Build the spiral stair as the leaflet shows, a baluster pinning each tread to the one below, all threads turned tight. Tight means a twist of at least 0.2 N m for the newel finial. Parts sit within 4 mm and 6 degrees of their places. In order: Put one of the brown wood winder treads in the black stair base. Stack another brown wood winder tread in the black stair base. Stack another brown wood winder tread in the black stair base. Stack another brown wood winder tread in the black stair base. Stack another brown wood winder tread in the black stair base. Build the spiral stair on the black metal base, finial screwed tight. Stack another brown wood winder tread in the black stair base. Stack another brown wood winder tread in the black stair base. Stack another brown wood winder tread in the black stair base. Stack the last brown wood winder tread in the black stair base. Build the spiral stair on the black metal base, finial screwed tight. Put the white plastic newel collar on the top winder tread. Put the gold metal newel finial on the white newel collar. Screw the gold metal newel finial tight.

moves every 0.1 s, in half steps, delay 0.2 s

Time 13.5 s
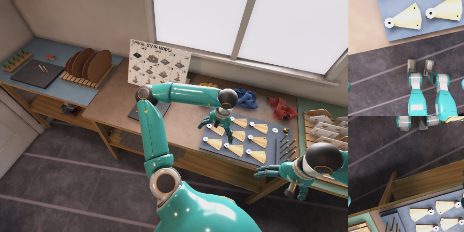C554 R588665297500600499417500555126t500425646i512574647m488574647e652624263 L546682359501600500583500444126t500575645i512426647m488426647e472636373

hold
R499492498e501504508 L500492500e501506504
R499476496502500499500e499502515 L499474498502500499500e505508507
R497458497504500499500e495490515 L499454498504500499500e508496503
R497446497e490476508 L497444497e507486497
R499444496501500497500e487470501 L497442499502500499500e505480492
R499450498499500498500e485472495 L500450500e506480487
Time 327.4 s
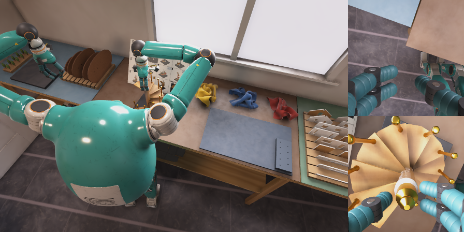C554 R458687437500600500515500401031t500476645i512524647m488524646e531628419 L349663432500600501600500495019t500519645i512482646m488482646e296624382

R500502500500436500500
R500500500500476500500
hold
hold
R500498500502504499500t500503500i500496500m500496500
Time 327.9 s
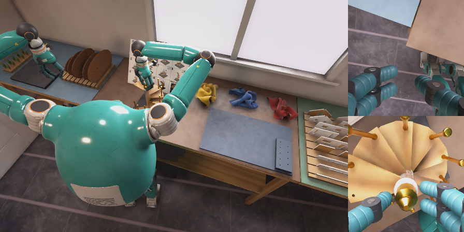C554 R458688436500600500568500427031t500476645i512524647m488524646e531631420 L349663432500600501600500495019t500519645i512482646m488482646e296623382

R500498500502508499500t500504500i500495500
R501500502500510500500t500504500i500495500m500496500
R501500502500510500500t500504500i500495500m500496500
R500500500500512500500t500504500i500495500m500496500
R500500500500516500500t500499500m500496500
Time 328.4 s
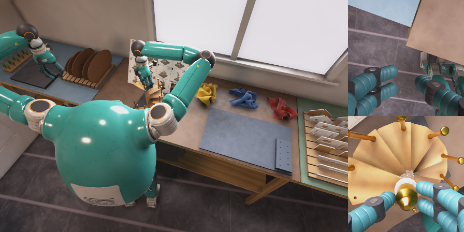C554 R458688437500600500564500423023t500479645i512519647m488520646e531630420 L349663432500600501600500495019t500519645i512482646m488482646e296623382

R500500500500534500500t500503499i500498499m500498499
R500500500500558500500t500509497i500494498m500495498
R500500500501584502500t500515494i500491496m500491496
R501500502501600502500i500490496m500490496e502486495
R502500499501610502500t500514495i500489496m500490497
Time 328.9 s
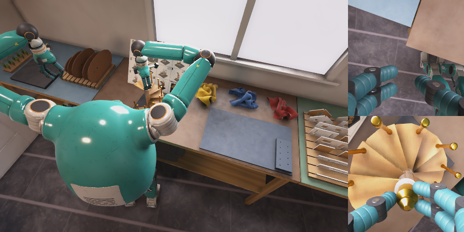C554 R458687437501600500541500409019t500481645i512516646m488517646e531630419 L349663432500600501600500495019t500519645i512482646m488482646e296624382

R502500499501610502500
R502500499499612503500t500512496i500491497e500484494
R502500499498612501500t500514495i500490497
R502500499500612500500
R500500500500610500500i500489496m500489496e499484496
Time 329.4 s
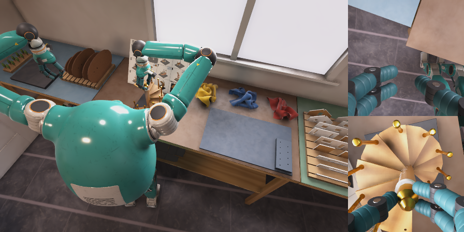C554 R459688437500600500446500416017t500482645i512515646m488517646e531626418 L349663432500600501600500495019t500519645i512482646m488482646e296623382

R500500500501612502500
R500500500501610502500
R500500500501612502500e498482494
R500500500500612500500t500511496i500491497m500491497
R500500500500612500500t500512495i500489496m500490496
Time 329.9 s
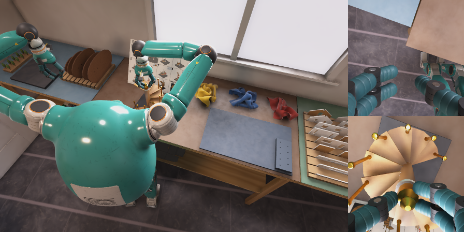C554 R459688436500600500401500514017t500483645i512516646m488517646e531623417 L349663432500600501600500495019t500519645i512482646m488482646e296623382

R500500500501612502500t500513494m500489496
R500500500501612502500e497478493
R500500500501612502500
R500500500500610500500
R500500500498612501500
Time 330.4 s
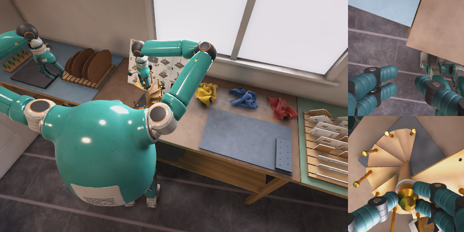C554 R458688436500600500462500593017t500483645i512516646m488517646e530618416 L349663432500600501600500495019t500519645i512482646m488482646e296623382

R500500500501612502500e493480494
R500500500501610502500
R500500500501610502500
R500500500498612501500e492480495
R500500500498612501500
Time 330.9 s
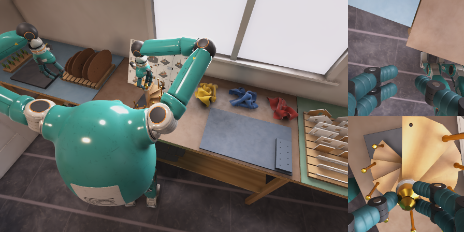C554 R458688436500600500561500580017t500483645i512516646m488517646e528613415 L349663432500600501600500495019t500519645i512482646m488482646e296623382

R500500500500604500500
R499500498501564502500
R499500498500524500500t500511496i500491497m500491497
R499500498500504500500t500510497i500492498m500493498
Rt500511496i500491497m500491497
